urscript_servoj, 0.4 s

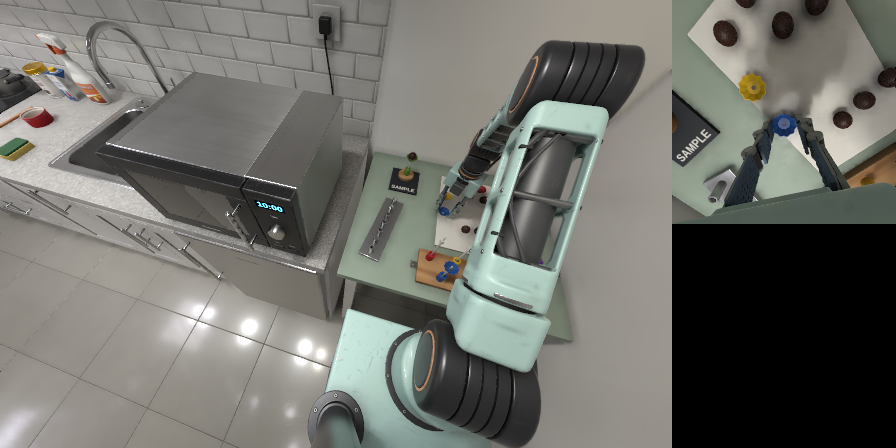R joints 3 52 -6 90 8 38 13, 574 -76 35, 0 -1 -100, -44 -90 0, 38. Torso joints 450. Camera -14 155 722, 51 15 -85, 29 -96 0
servoj([0.0579, 0.9120, -0.1102, 1.5684, 0.1311, 0.6639, 0.2310])
rq_move(184)
set_torso([0.450])

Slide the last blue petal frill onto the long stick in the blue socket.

servoj([0.0547, 0.8673, -0.1160, 1.5833, 0.1285, 0.6935, 0.2354])
rq_move(189)
